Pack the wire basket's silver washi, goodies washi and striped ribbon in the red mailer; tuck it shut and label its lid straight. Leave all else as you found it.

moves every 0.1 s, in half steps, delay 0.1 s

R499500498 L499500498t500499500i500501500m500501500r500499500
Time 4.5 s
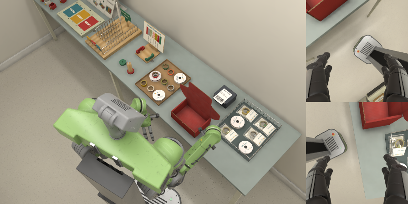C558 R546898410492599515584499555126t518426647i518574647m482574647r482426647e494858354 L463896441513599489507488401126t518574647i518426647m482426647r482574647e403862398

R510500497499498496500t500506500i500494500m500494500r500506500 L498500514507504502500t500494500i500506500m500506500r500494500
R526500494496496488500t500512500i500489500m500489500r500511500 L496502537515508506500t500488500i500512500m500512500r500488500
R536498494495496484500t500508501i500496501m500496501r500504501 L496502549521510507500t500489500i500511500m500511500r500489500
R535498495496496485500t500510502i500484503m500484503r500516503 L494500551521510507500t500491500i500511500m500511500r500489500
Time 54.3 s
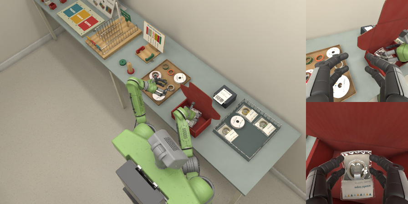C558 R535932483536581546579500438061t518461647i518538646m482538646r482462647e522904381 L490894516579557523529500404042t518529647i518471646m482471646r482529646e453909446

R496520492
R499508494m500494500
hold
R501500498r500506499
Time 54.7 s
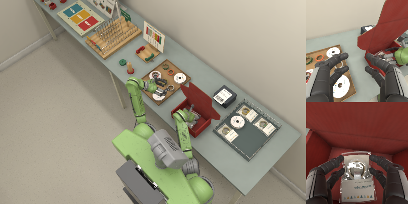C558 R534935483536581546579500438061t518461647i518538646m482538647r482462647e522905380 L490894516579557523529500404042t518529647i518471646m482471646r482529646e453909446

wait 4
Rm500495499
hold
hold
Rr500506500
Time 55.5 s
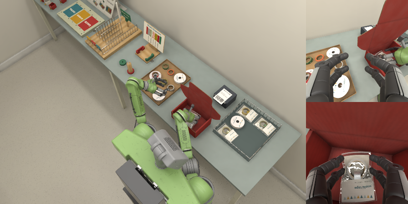C558 R534935483536581546579500438061t518461647i518538646m482538646r482462646e522905380 L490894516579557523529500404042t518529647i518471646m482471646r482529646e453909446

Rt500497500i500503500m500498500r500503500
Rt500492500i500509500m500505500r500496500
Rt500487500i500514500m500512501r500489500
Rt500487500i500514500m500517500r500485500
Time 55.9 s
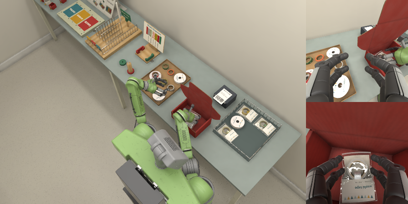C558 R534935483536581546579500438077t518453647i518546647m482544647r482456647e522905380 L490894516579557523529500404042t518529647i518471646m482471646r482529646e453909446

Rt500491500m500515500r500486500
Rm500507500r500493500
Rm500501500
Rm500498500
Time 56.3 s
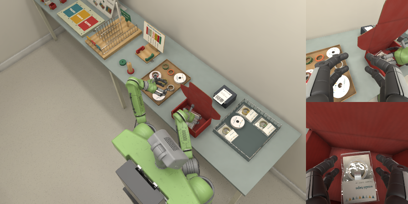C558 R534935483536581546579500438094t518445647i518555647m482557647r482444647e522905380 L490894516579557523529500404042t518529647i518471646m482471646r482529646e453909446

R500496497
R500488497
R500474497
R499450494
R496428492
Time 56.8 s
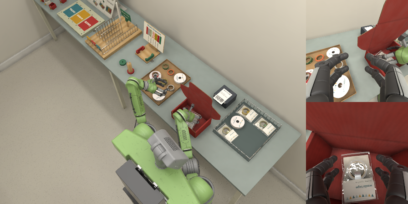C558 R534931483536581546579500438094t518444647i518555647m482556647r482444647e522903381 L490894516579557523529500404042t518529647i518471646m482471646r482529646e453909446

R494418491
R494418488
R495432489
R497450493
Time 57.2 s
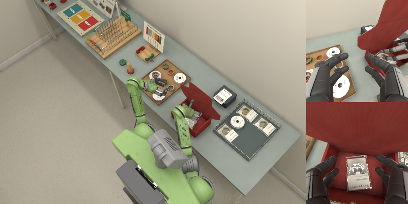C558 R533914481536581547579500438094t518444647i518555647m482556647r482444647e521895383 L490894516579557523529500404042t518529647i518471646m482471646r482529646e453909446

R498474496
R500492497
hold
hold
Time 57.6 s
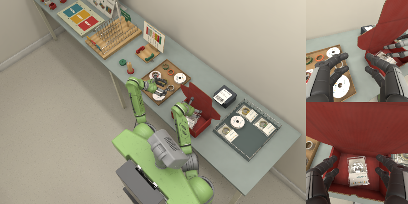C558 R533910481536581546579500438094t518444647i518555647m482556647r482444647e520893383 L490894516579557523529500404042t518529647i518471646m482471646r482529646e453909446

hold
hold
hold
R502498497
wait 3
R511500484502500497500t500494500i500506500m500506500r500495500
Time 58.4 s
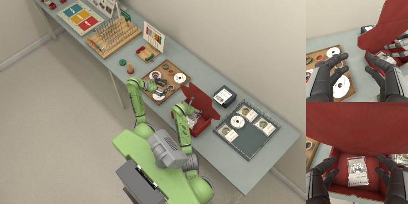C558 R533909481536581546579500438094t518444647i518555647m482556647r482444647e521893383 L490894516579557523529500404042t518529647i518471646m482471646r482529646e453909446

R527502468505502496500t500488500i500512500m500511500r500489500
R544502448506504495500t500485500i500516500m500516500r500484500
R557502435508504491500t500492501i500513500m500513500r500487500
R566506426511504491500t500494500
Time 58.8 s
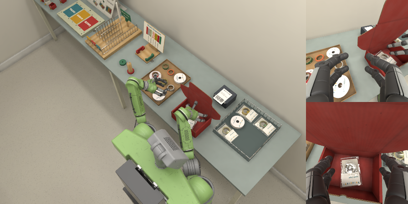C558 R542910471540577550578500437126t518429647i518572647m482572647r482428647e524900373 L490894516579557523528499404042t518529647i518471646m482471646r482529646e453909446

R569506422511504491500m500502500
R570506420510506490500
R572506421510506490500
R575506423510506490500
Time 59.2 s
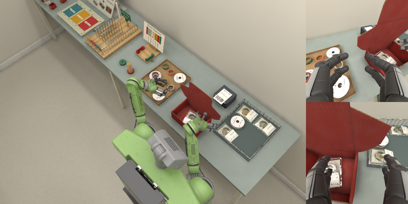C558 R557911454547569555576500435126t518426647i518574647m482574647r482426647e528910356 L490894516579557523528499404042t518529647i518471646m482471646r482529646e453909446

R577506424510506490500
R581506430508506491500
R583504443506506495500
R586502482501506498500 L500498497
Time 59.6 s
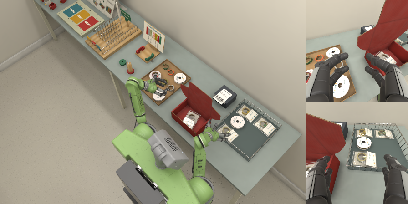C558 R573912441552563557574501432126t518426647i518574647m482574647r482426647e530915343 L490894516579557523528500404042t518529647i518471646m482471646r482529646e453909446

R585506518495506504500
R568522535492504504500
R547538538495502504500
R526540525
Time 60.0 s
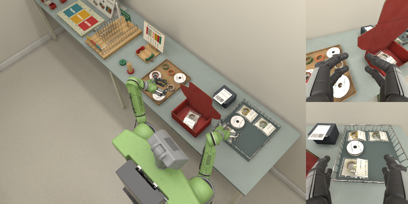C558 R590917446552567553571500430126t518426647i518574647m482574647r482426647e535914350 L490894517579557523529499404042t518529647i518471646m482471646r482529646e453909446

R514532512
R505518503
Re505518513
Re504516512 Le500498500
